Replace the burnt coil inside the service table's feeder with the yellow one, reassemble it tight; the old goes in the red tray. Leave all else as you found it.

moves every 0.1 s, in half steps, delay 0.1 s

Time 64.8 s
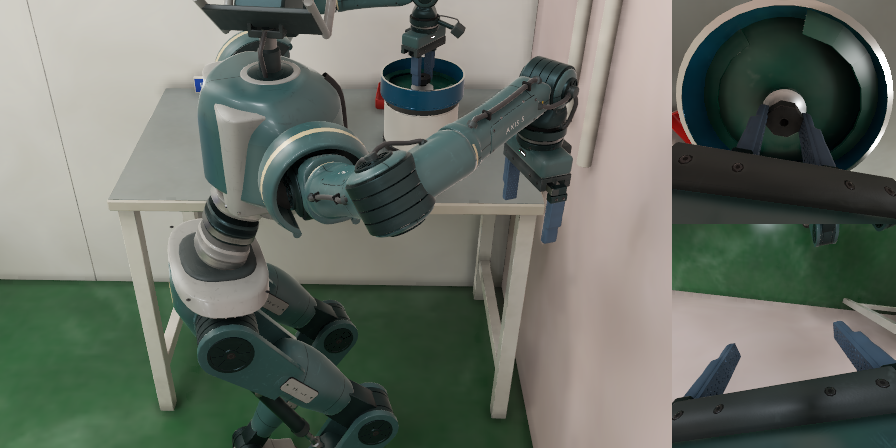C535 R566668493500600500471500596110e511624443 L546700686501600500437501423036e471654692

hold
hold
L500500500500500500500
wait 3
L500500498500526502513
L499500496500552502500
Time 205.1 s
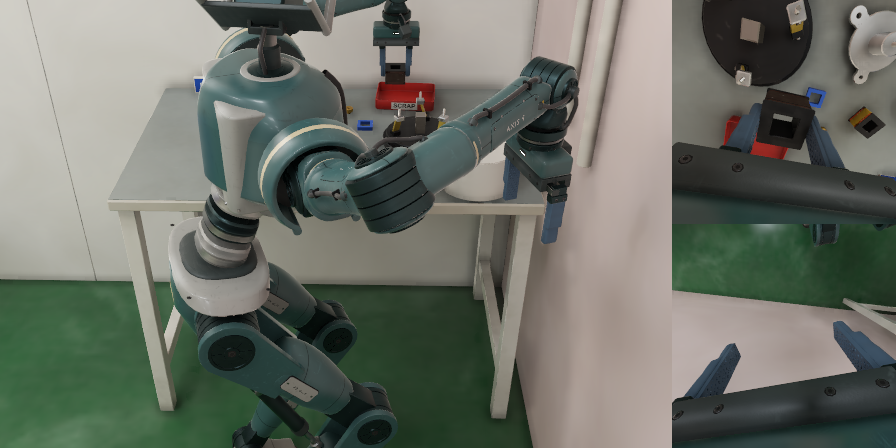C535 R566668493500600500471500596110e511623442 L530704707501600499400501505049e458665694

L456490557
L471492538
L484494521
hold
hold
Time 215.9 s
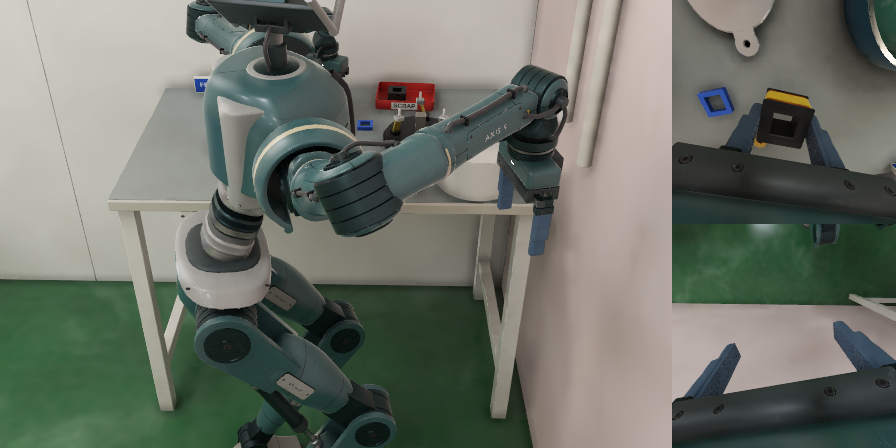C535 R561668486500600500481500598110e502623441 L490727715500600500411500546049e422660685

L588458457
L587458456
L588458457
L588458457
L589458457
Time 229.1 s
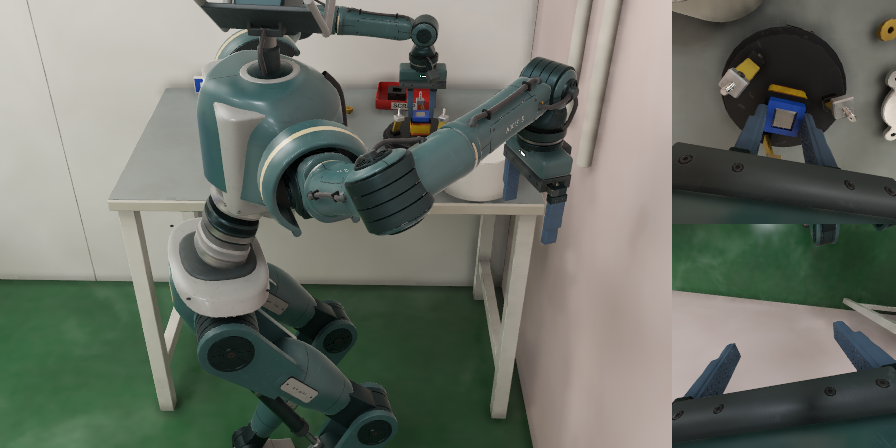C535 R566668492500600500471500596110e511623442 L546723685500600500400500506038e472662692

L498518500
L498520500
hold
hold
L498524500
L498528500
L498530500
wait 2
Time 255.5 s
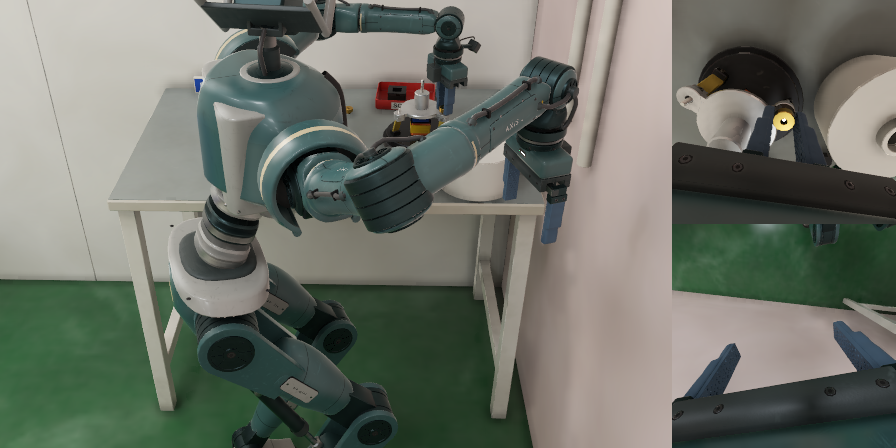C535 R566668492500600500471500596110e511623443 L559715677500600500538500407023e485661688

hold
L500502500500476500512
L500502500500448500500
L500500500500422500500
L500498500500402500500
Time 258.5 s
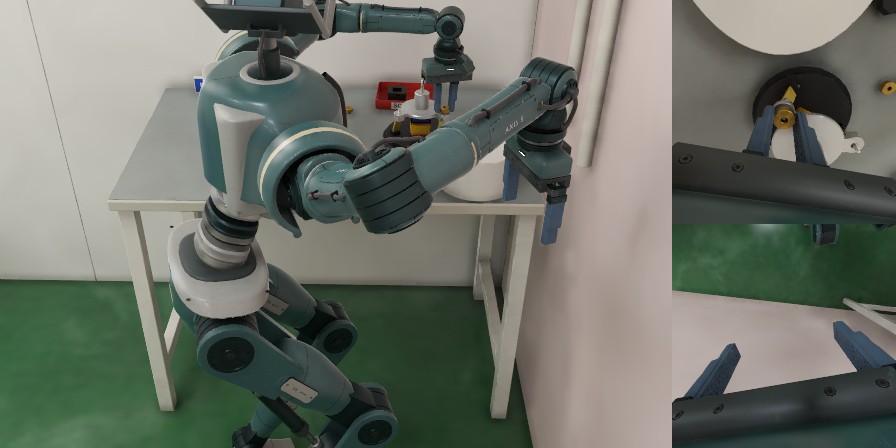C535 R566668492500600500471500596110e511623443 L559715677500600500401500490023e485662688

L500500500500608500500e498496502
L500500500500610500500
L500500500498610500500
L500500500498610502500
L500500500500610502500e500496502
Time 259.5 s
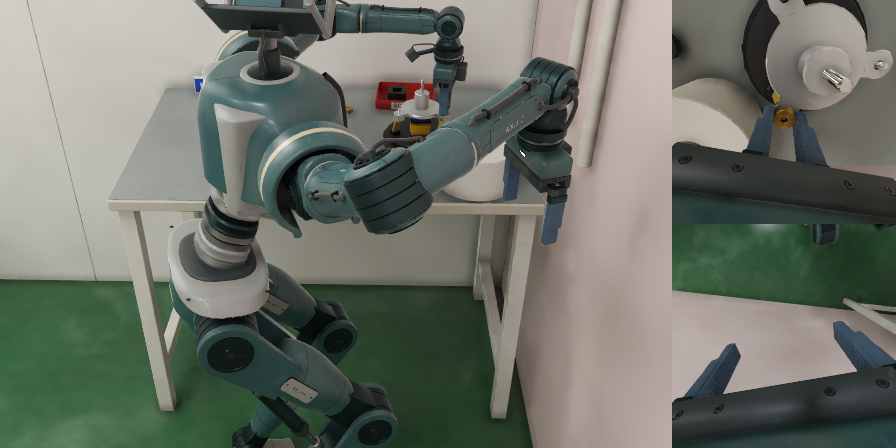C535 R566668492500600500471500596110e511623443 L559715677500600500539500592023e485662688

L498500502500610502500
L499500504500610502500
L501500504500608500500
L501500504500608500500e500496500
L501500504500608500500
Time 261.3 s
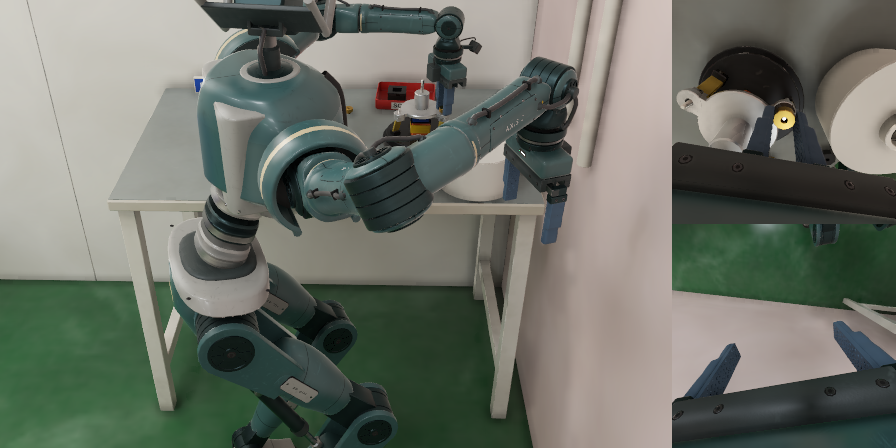C535 R566668493500600500471500596110e511622443 L559715677499600499536500407023e485662688

L503500504502448500500
L502500502500422500500
L500500500500402500500
L500500500500392500500e498498500
L500500500500392500500
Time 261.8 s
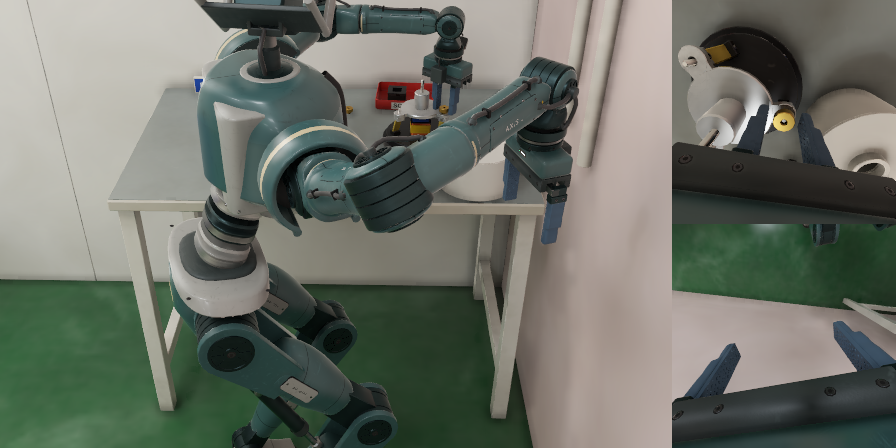C535 R566668493500600500471500596110e511622443 L559715677500600500580500440035e485663688

L500500500502392500500
Re500500502 L500502498502390500500e498498500
L500500498500390498500
L500498500500392498500
L500500502500392500500
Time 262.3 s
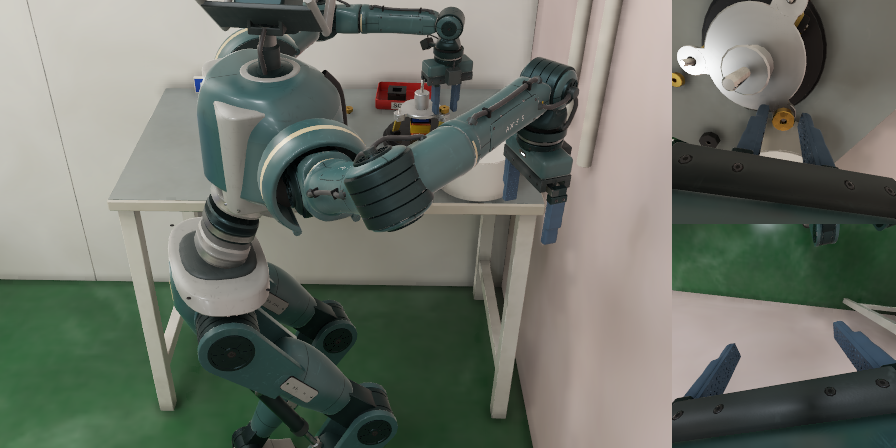C535 R566668493500600500471500596110e511622443 L559715677500600500592500539035e485662688

L500502500500390500500e502498500
L500500500500390500500
L500498500500390500500
L500500500500390500500e500498500
L500502500500390500500
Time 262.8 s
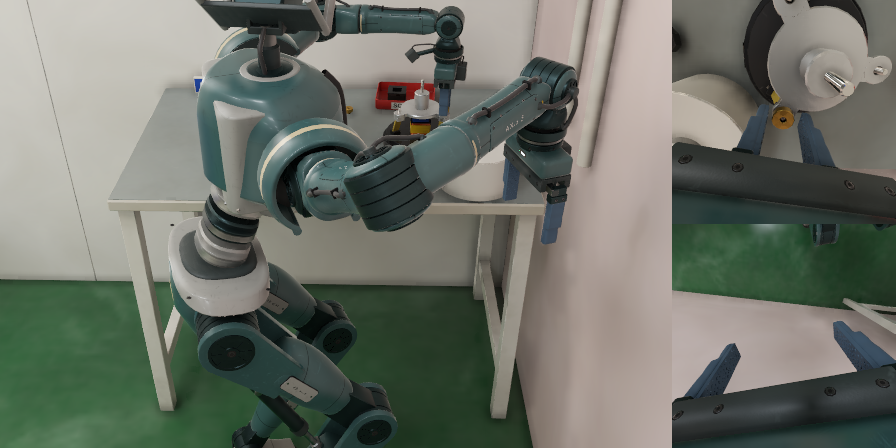C535 R566668492500600500471500596110e511622443 L559715677500600500513500599035e485663688

L500500500500390500500
L500500500500390500500
L500500500500392498500e498494502
L500500500502390498500
L500498500500390500500
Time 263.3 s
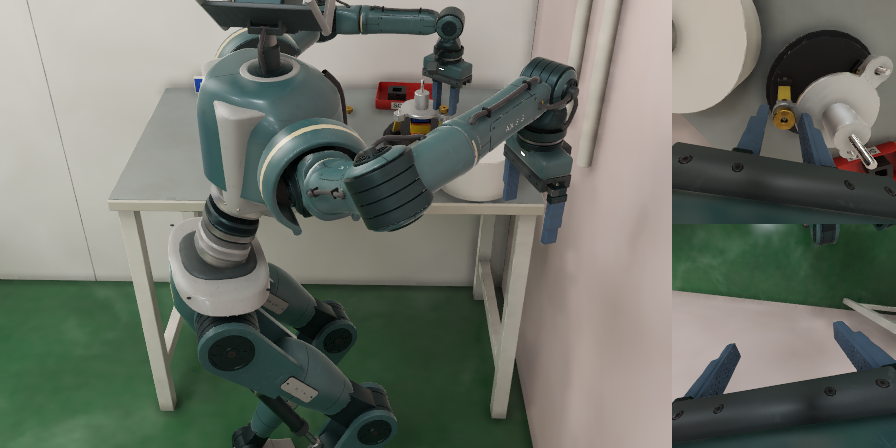C535 R566668493500600500471500596110e511622443 L559716677500600500421500561035e485662688

L500500500500392500500
L498502500500392500500
L500500500500402498478e498494502
L500500500500460500500
L500498500500526500500
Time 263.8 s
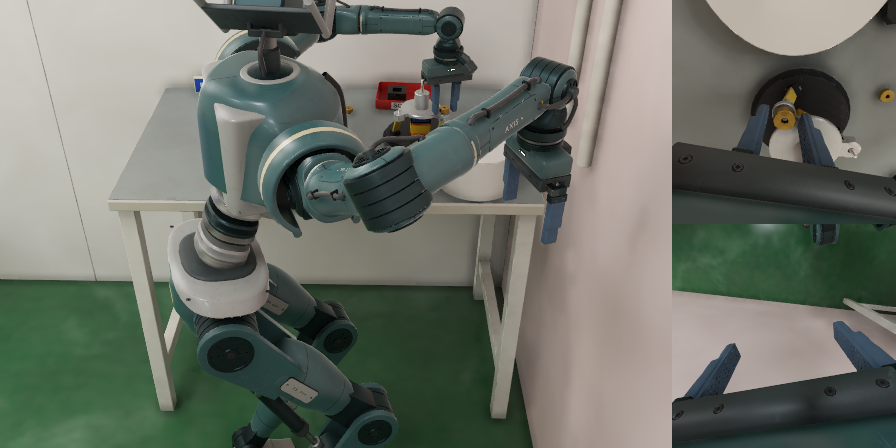C535 R566668493500600500471500596110e511623443 L559716677500600500406500466033e485662688

L502498500500574500500
L502498500500598500500
L502498500500608500500
L500498500500610500500
L500500500500610500500e502496500
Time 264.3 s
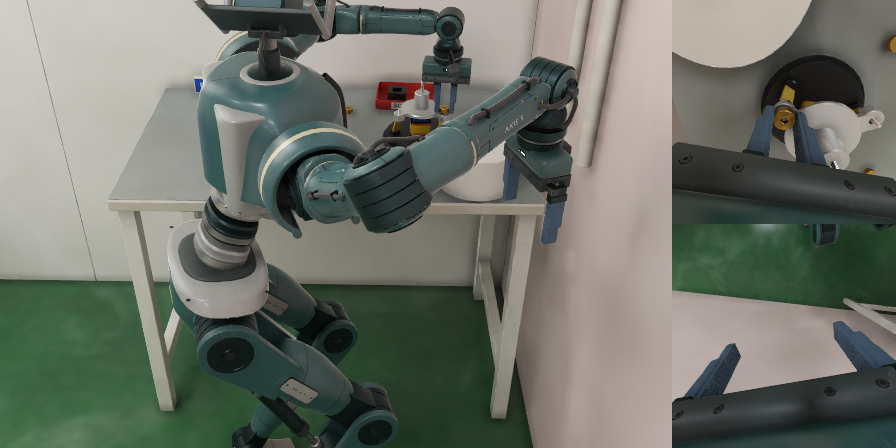C535 R566668493500600500471500596110e510623443 L559715677500600500405500530023e485663688

L500500500500610500500
L500500500500610500500
L500500500500608502500
L500500502500608502500e502494500
L500500502500610502500
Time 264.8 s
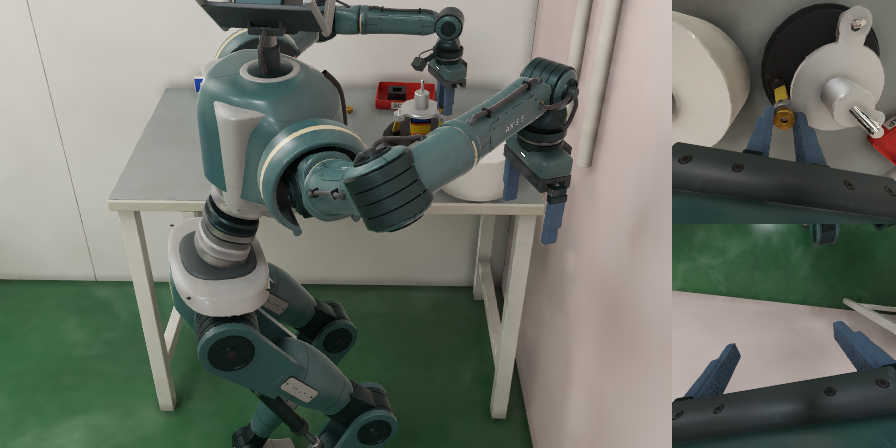C535 R566668493500600500471500596110e511622443 L559716677501600500477500597023e485663688

L498500502500610500500
L498500502500608500500
L500500502500610502500
L500500502500610502500e502494500
L501500504500610500500
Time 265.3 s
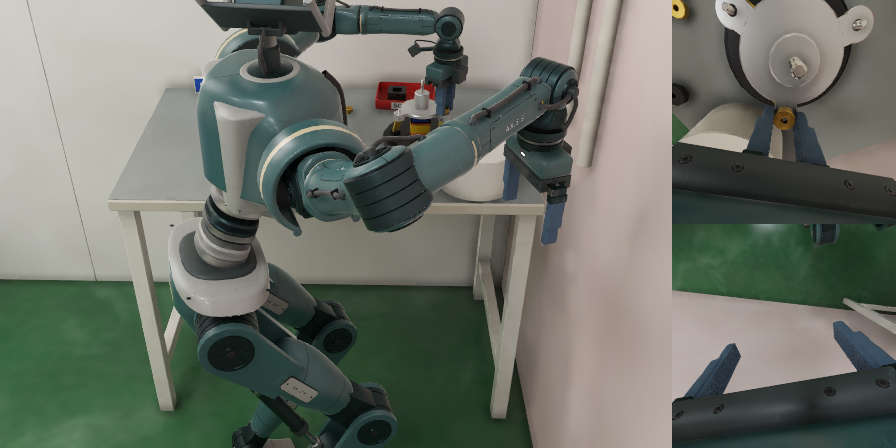C535 R566668492500600500471500596110e511622443 L559716677500600500573500569023e485663688

L501500504500610500500
L501500504500608500500
L501500504500608500500
L501500504500610500500e502496500
L501500504500608500500
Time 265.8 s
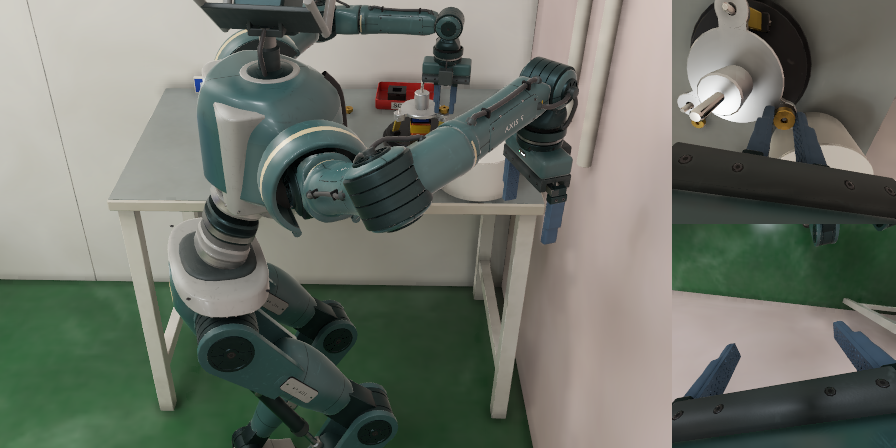C535 R566668492500600500471500596110e511622443 L559716677500600499596500471023e485663688

L501500504502608500500
L503500504502600500500
L500500502500564500500
L500500502500524500500
hold
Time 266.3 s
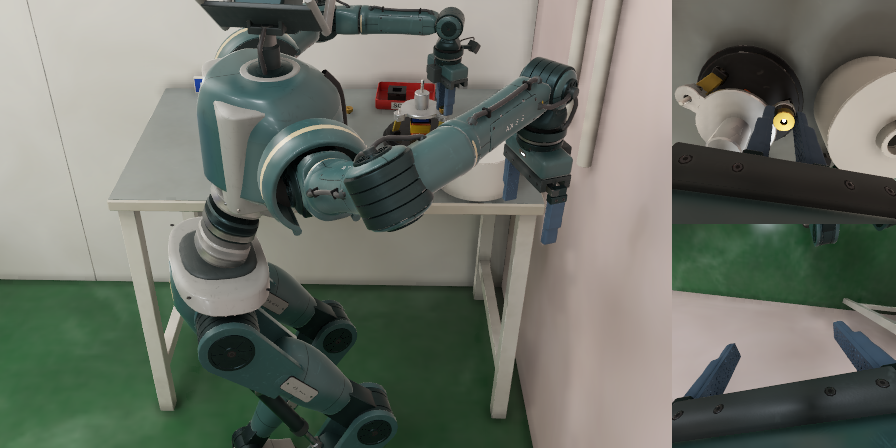C535 R566668493500600500471500596110e511622443 L559716677500600500539500408023e485663688

hold
L500500502500502500514
hold
hold
hold
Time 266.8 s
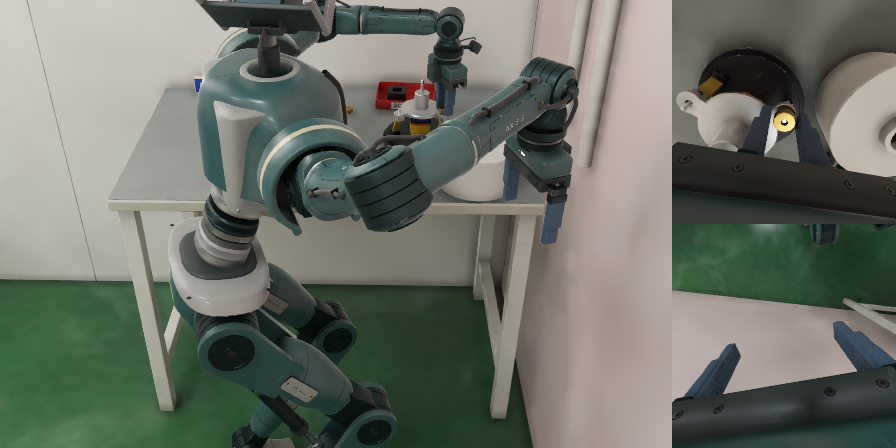C535 R566668493500600500471500596110e511622443 L559716677500600500537500407034e485663688

L500496498
L500478498e500484502
L498456500500496500500
L489440496500472500500
L480434490500444500500
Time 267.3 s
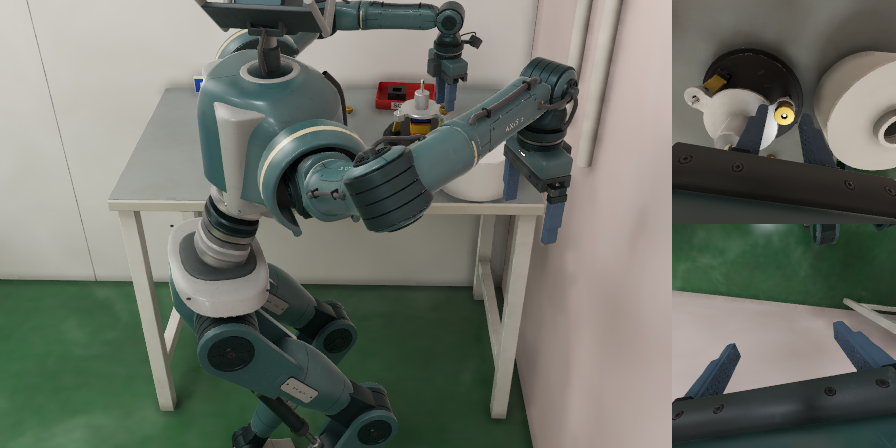C535 R566668493500600500471500596110e511622443 L559711677500600500538500407037e485660688

L466436484500420500500
L455448480500406502500
L445476476500400500500e459488512
L440508473500398500500
L439532471498398500500
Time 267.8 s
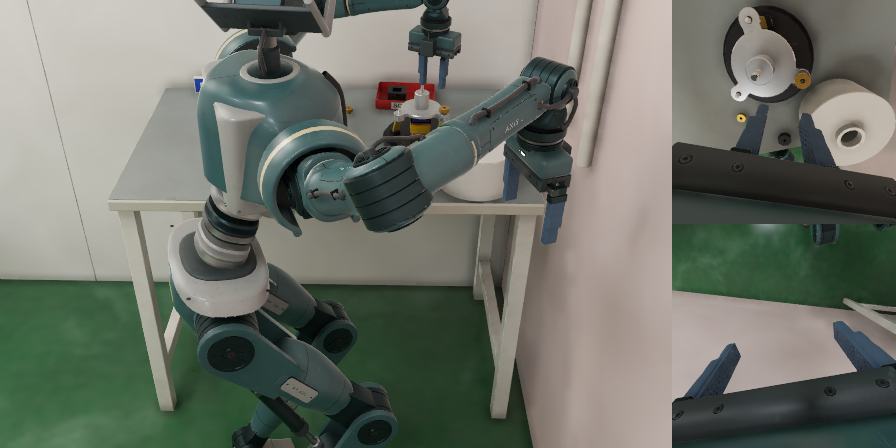C535 R566668492500600500471500596110e511623443 L549697673500600500591500458037e477656691

L442544472498398500500
L440546473500398500500
L442546472500398500500
L446550476498400500500e454506503
L449556477498400500500
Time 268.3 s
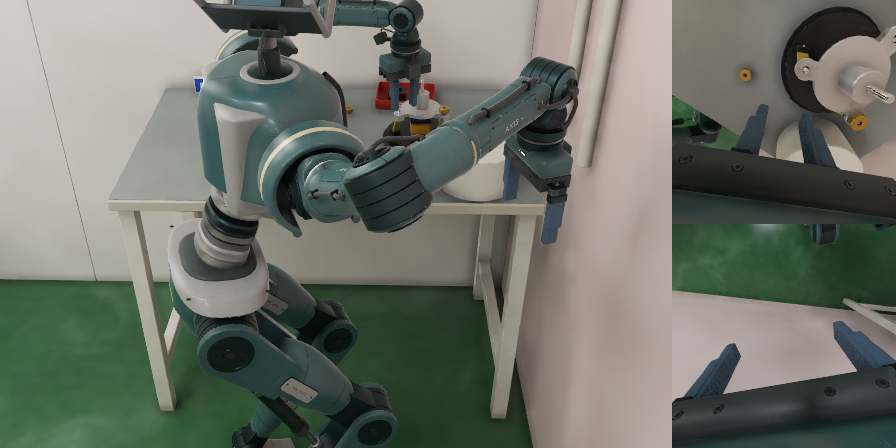C535 R566668493500600500471500596110e511623443 L532708665501600501586499551037e463660694

L455560480498398500500
L458564482498398500500
L462566483500400500500
L466564484500404500500
L475552488498424500500
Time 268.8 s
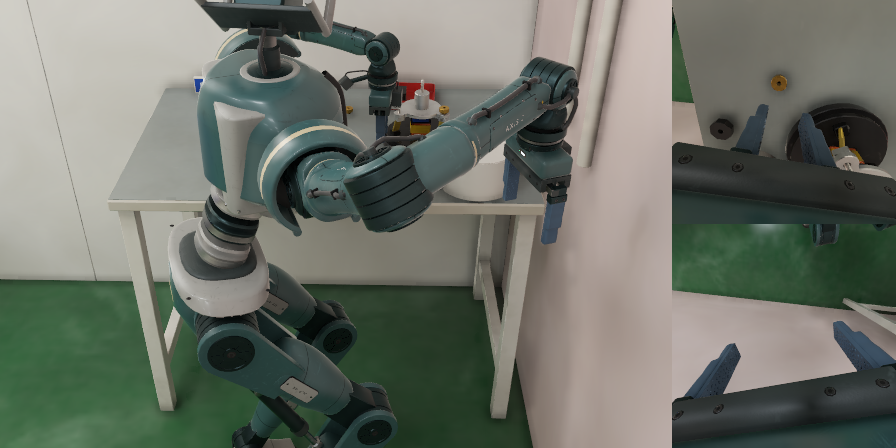C535 R566668493500600500471500596110e511622443 L520725660500600500507500600037e453663694

L484536493498448500500
L491518496500472500500
L498504498500490500500
L500500500
hold
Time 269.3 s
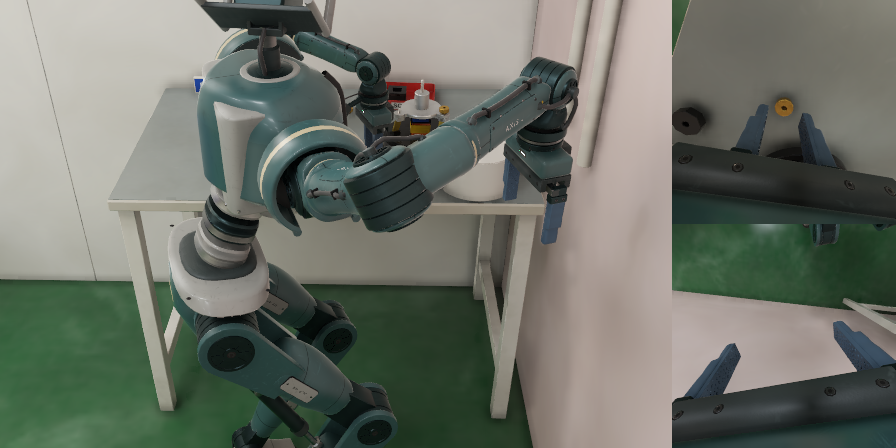C535 R566668493500600500471500596110e511622443 L516734658500600500465500594037e451665694

L500502500
L500518500
L500534502
L500538502
L500534500
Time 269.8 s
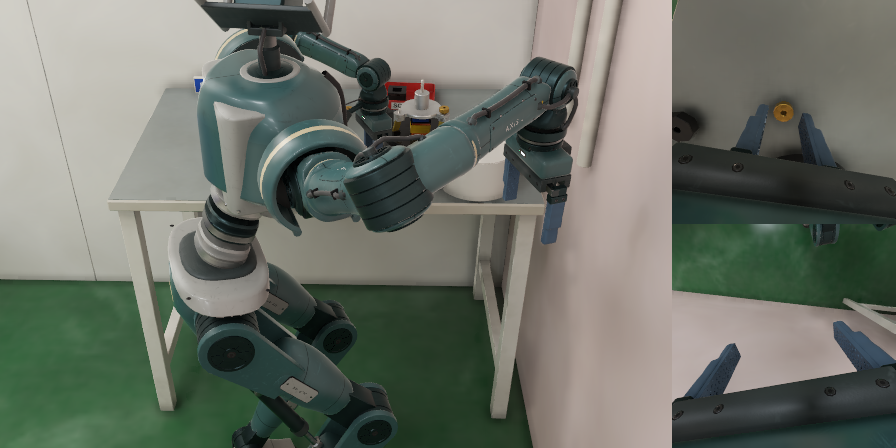C535 R566668493500600500471500596110e511622443 L516739658500600500465500594037e452666694

L500520500
hold
hold
L500500498500500500477
hold
L500500500
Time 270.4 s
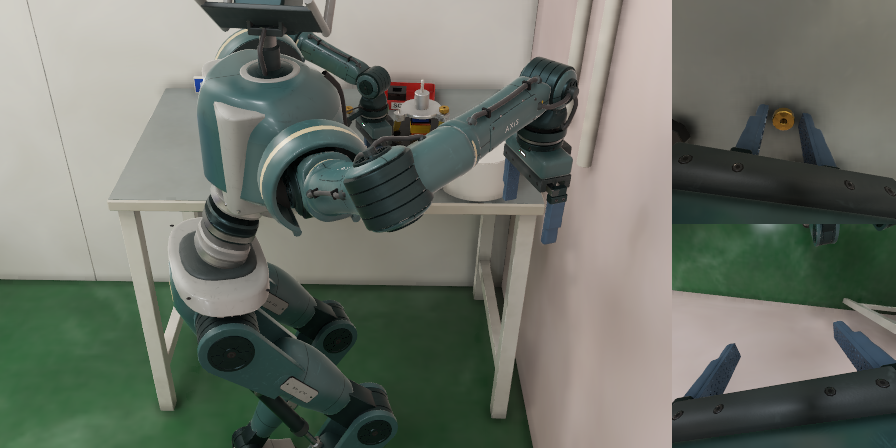C535 R566668493500600500471500596110e511622443 L516742658500600500465500594037e453667694

hold
hold
hold
hold
hold
hold
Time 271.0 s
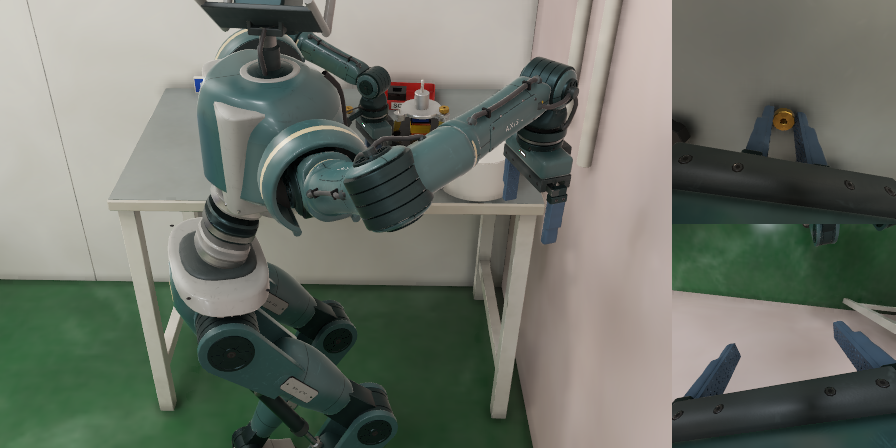C535 R566668493500600500471500596110e511622443 L516742658500600500465500594024e453667694

hold
L500476500
L500450502500498500500
L505436505500482500500
L510434512500460500500
L516436521500430502500e502482502
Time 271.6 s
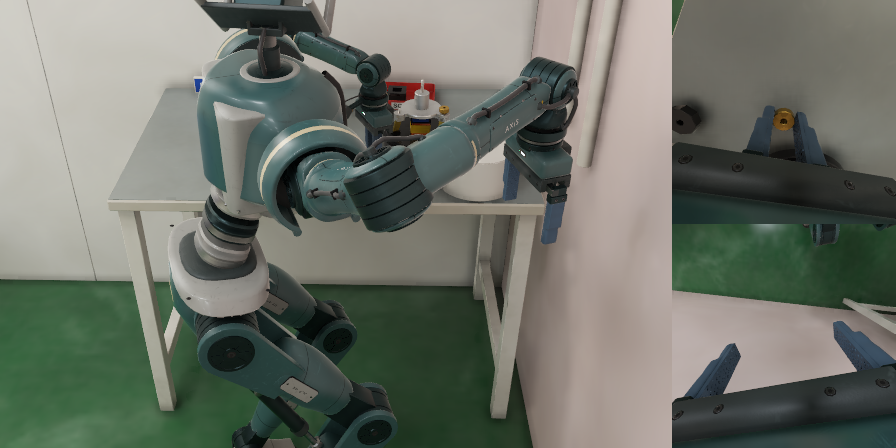C535 R566668493500600500471500596110e511622443 L517733659500600500459500591023e451665694

L521440526500406502500
L524442530500396500500
L524446530500394500500
L527448534502392500500
L532456539502394500500
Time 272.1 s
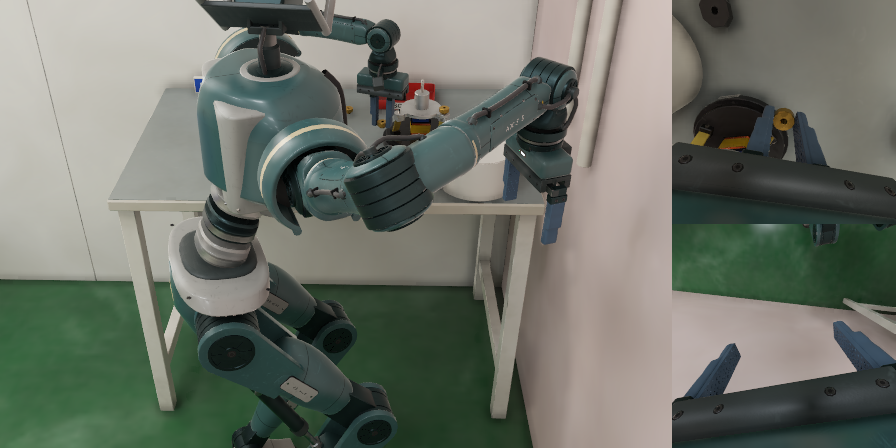C535 R566668493500600500471500596110e511622443 L522716666500600500404500529023e452661694

Re500500502 L537472546500394500500e522490500
L538488548500398500500
L532500539502418500500
L521506526502442500500
L511506514502468498500
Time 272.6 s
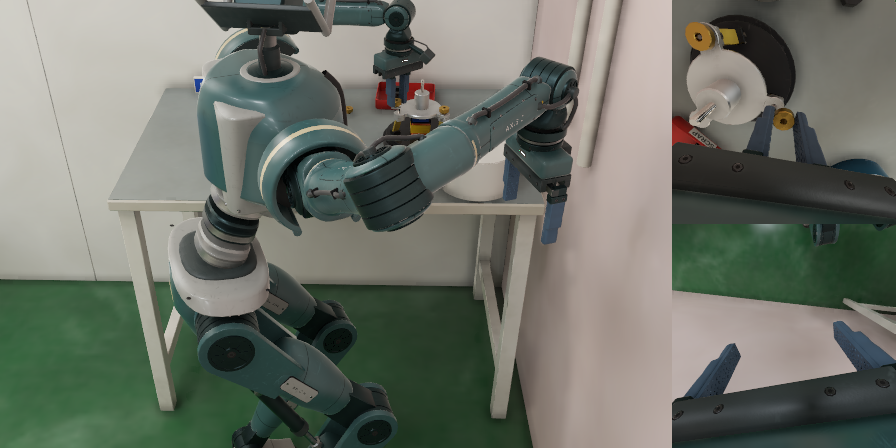C535 R566668493500600500471500596110e511622443 L531710677499600500420499441023e458660694

hold
hold
hold
L500502500500498500500
L500506500498496500500
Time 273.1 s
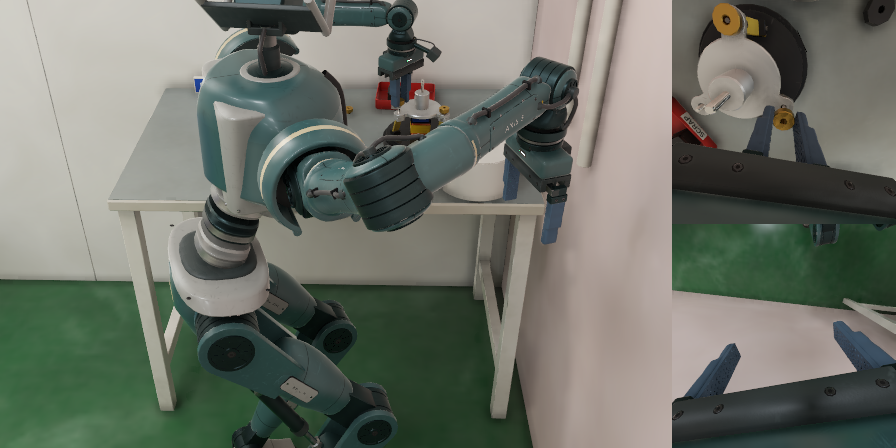C535 R566668493500600500471500596110e511622443 L533710679500600500429501430023e459660694

L500510500498496502500
L500512500
L500512498
L500510498
L500510500
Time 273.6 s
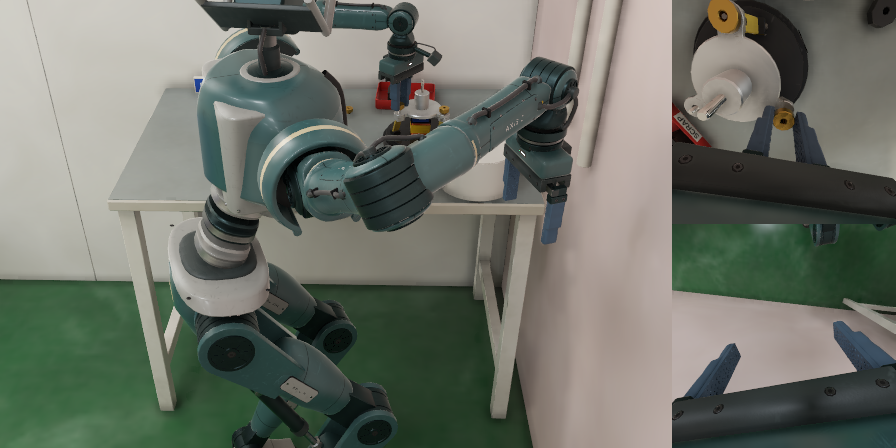C535 R566668493500600500471500596110e511622443 L533713678499600500431499428023e459661694

L500510500
L500508500
hold
hold
L500504500500544500500
L500504500500588500500
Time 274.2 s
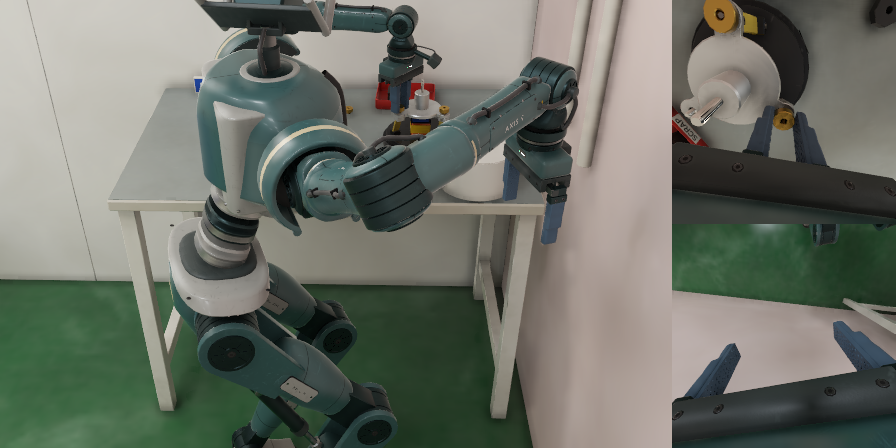C535 R566668492500600500471500596110e511622443 L533715679500600500431500428023e459661694

L500504500500604500500
Re498500500 L500504500500606500500e498494500
L500504500500606500500
L500504502500606500500
L502504502500606500500
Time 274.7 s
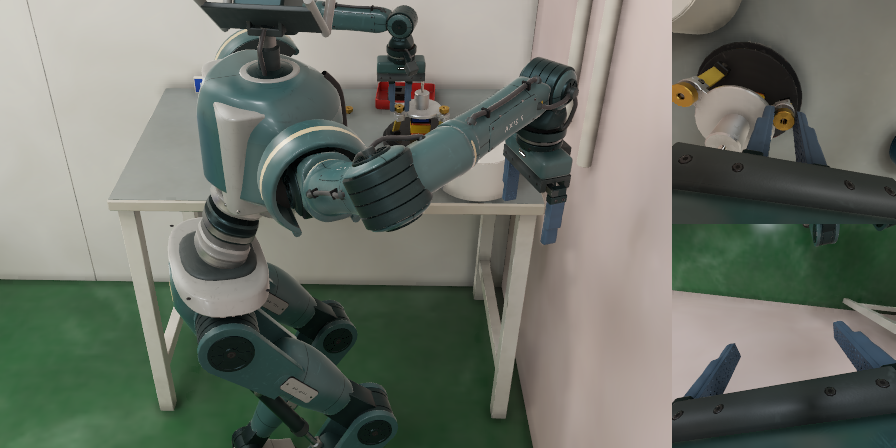C535 R566668492500600500471500596110e510622443 L532715678500600500401500512023e459661694

L502504502500606500500
L502504500500606500500
L502504500500606500500
L502504500500606500500e502498502
L504504499500606502500
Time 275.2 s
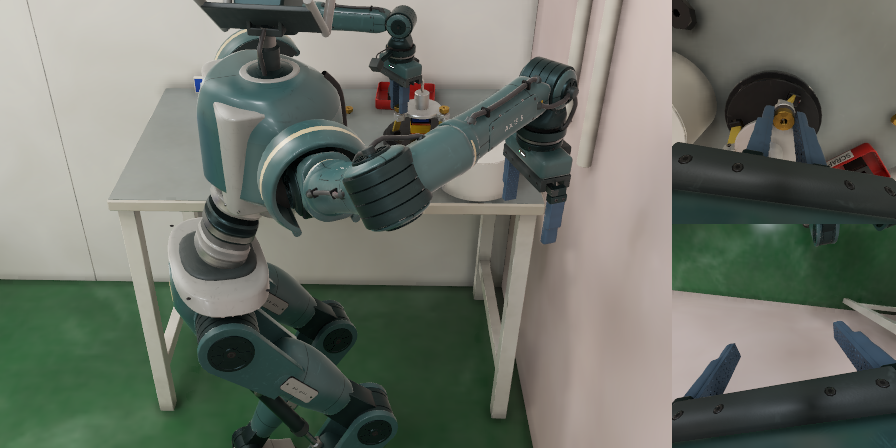C535 R566668493500600500471500596110e510622443 L532715679500600500456500590023e458662694

L504504499500606502500
L504504499500606500500
L504504497500608500500
L504504497500606500500e502498502
L504504497498606500500
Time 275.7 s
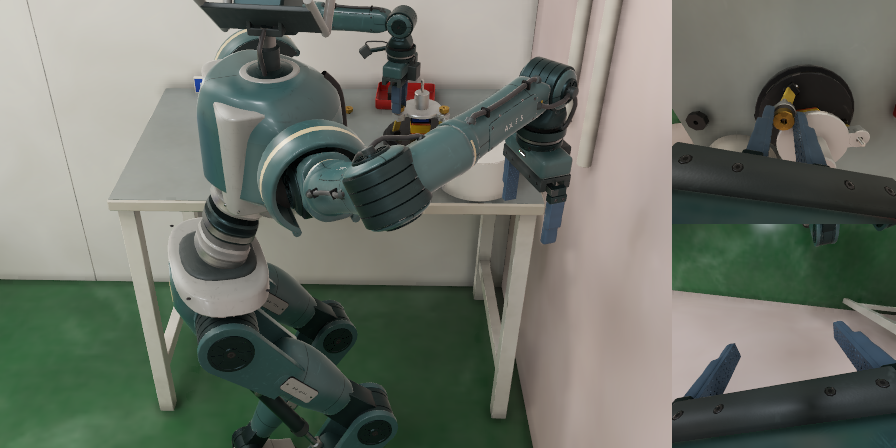C535 R565668493500600500471500596110e510622443 L532715679500600500552500586023e459662694

L504504497498606500500
L504504497498606500500
L501504496498606500500e502498502
L501504496500606500500
L501504496498608500500
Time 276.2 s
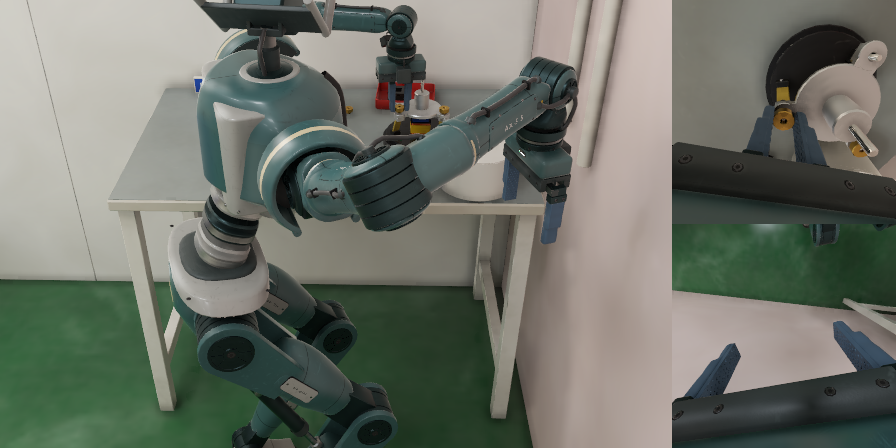C535 R566668493500600500471500596110e510622443 L532715679500600500600500503023e459661694

L501504496498608500500
L501504496498606500500
L499504496500606502500e502498502
L499504496500600502500
L499504496498564502500
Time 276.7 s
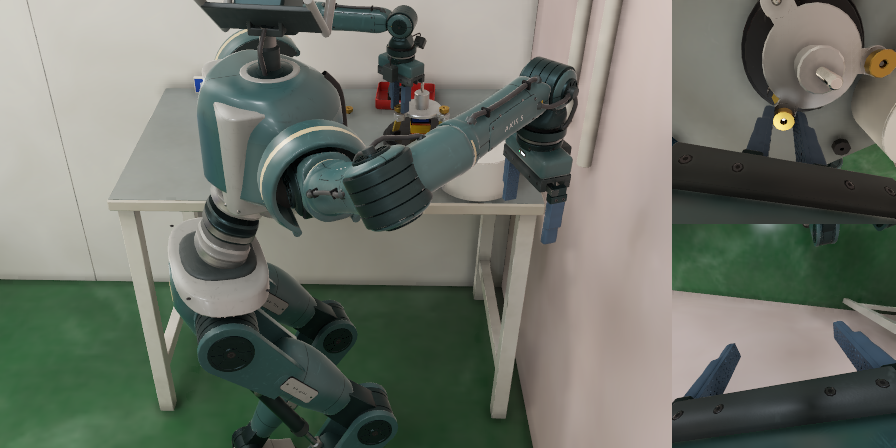C535 R566668493500600500471500596110e510622443 L533715679500600500557500418023e459661694

hold
hold
hold
L500500500500500500500
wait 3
L500502498500478500512
L500504498500452500500
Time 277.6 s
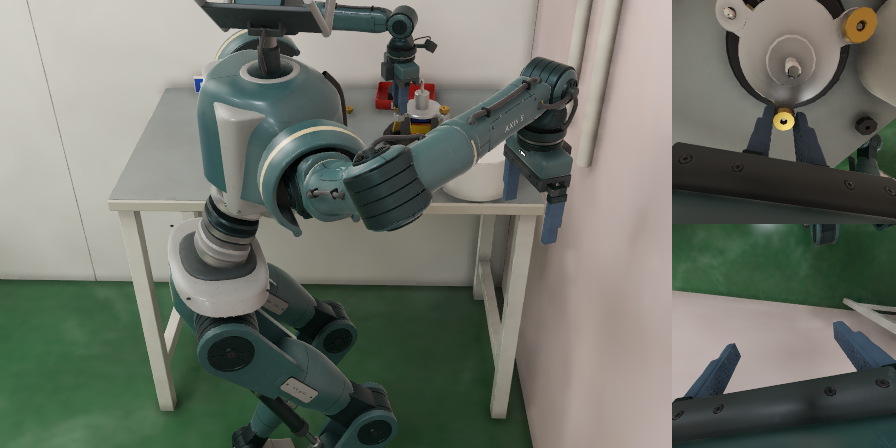C535 R566668493500600500471500596110e510622443 L533715679500600500532500405023e459661694

L500504498500424500500
L500502500500402500500
L500500500500392500500
L500498502500390500500
L500498502500390500500e498494502
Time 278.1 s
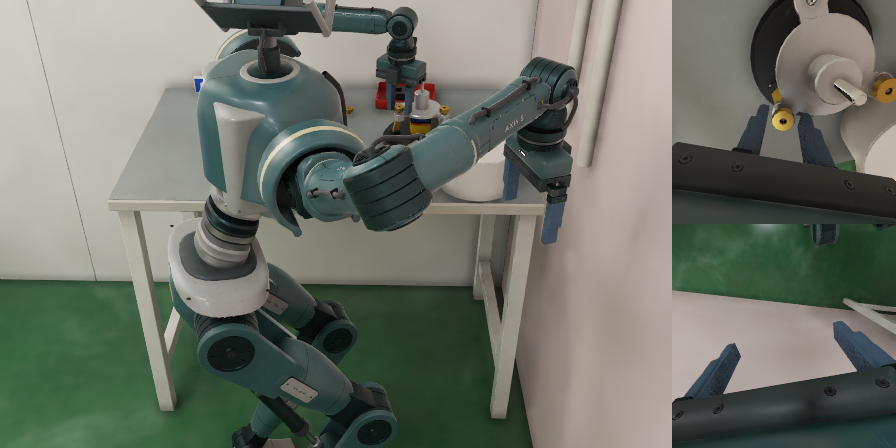C535 R566668493500600500471500596110e510622443 L533716678500600500588500453035e459662694

L500500500500392500500
L500500500500390500500
L500500500500392500500
L500500500500392500500
L500500500500390500500
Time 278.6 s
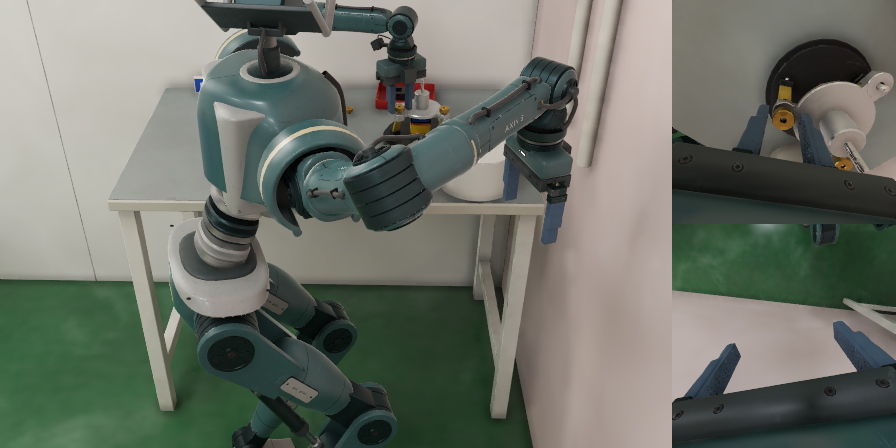C535 R566668493500600500471500596110e510622443 L533715679500600500585500553035e459662694

L500500500502390500500
L498500502502390500500e498494500
L500500500500392500500
L500500500500392498500
L500500500500392498500
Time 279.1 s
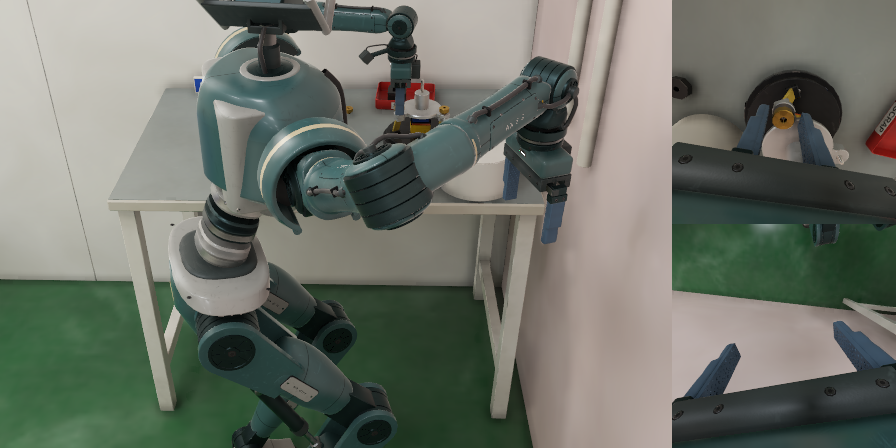C535 R566668493500600500471500596110e511622443 L533715679500600500497500600035e459662694

L500498502500390500500
L500500500500392500500
L500500500500392500500e498496502
L500500500500390500500
L500498500500390500500
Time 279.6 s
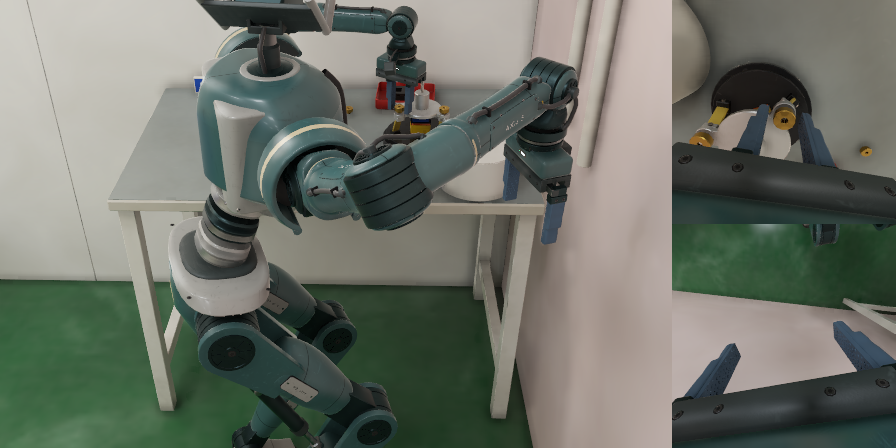C535 R566668493500600500471500596110e511622443 L533715679500600500413500549035e459662694

L500500500500392498500
L500500500500404498478
L500500500500460500500
L500500500500524500500
L500500502500572500500e498494502
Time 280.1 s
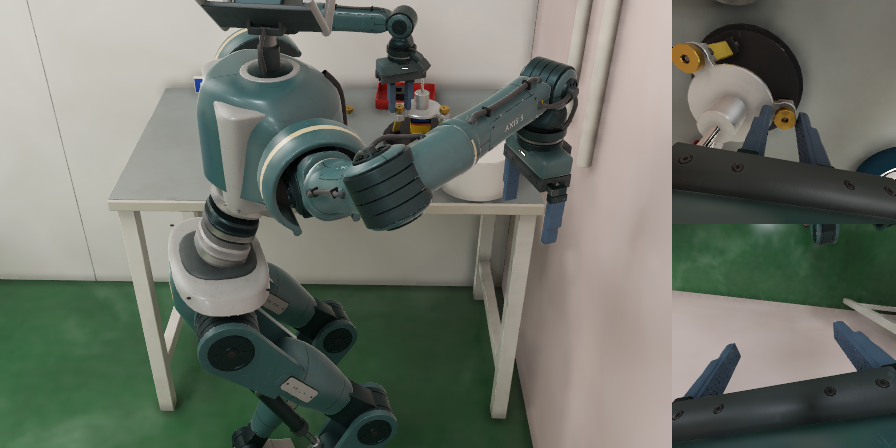C535 R566668493500600500471500596110e511622443 L532715679500600500405500469025e459662694

L502500502500600500500
L502500502500608500500
L500500502500610500500
L500500502500610500500
L500500502500610500500
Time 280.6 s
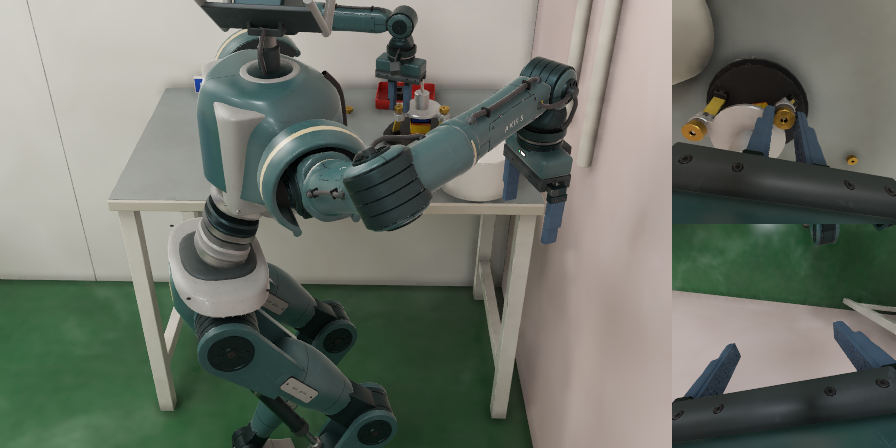C535 R566668492500600500471500596110e510622443 L533715679500600500415500553023e459662694

L500500502500608500500e498494502
L500500502500608500500
L500500502500610500500
L500500502500610500500
L500500502500608500500
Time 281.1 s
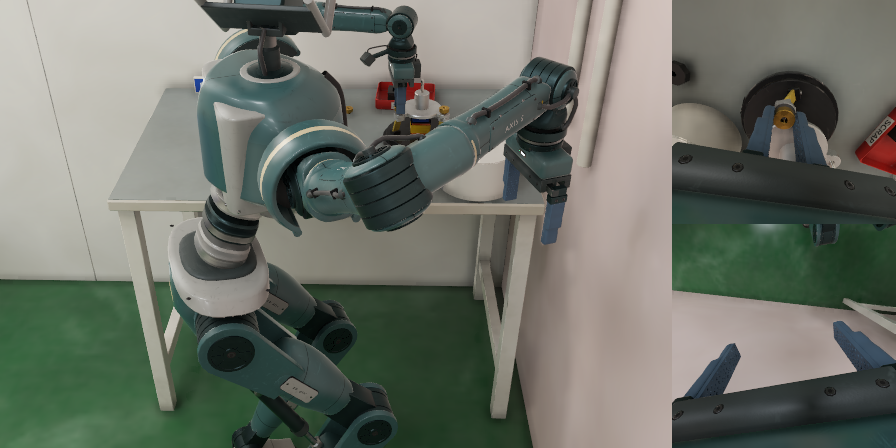C535 R566668492500600500471500596110e510622443 L533715679500600500505500600023e459662694

L501500504500610500500
L501500504500610500500
L501500504500608500500e498494502
L501500504500608500500
L501500504500610500500
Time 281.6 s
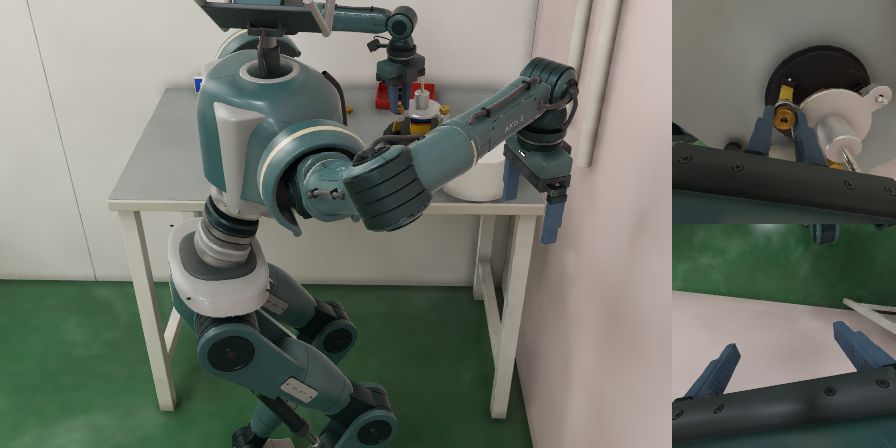C535 R566668492500600500471500596110e510622443 L533715679500600500588500547023e459662694

L501500504500610500500
L501500504500610500500
L501500504502608500500
L503500504502608500500
L503500504502608500500e500494502
